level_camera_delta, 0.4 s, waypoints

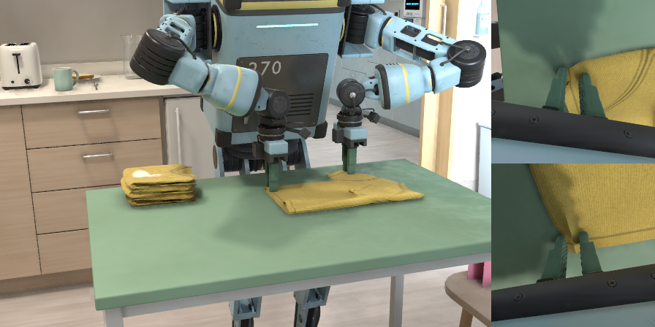R 55 455 1466, -1 100 -2, 28 -1 -96, 18. L 270 455 1604, 0 100 0, 28 0 -96, 18. Base. Camera 469, -1 26 97, 100 2 0

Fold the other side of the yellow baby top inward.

R500504496501500500494 L502503494500500499494 B500500500
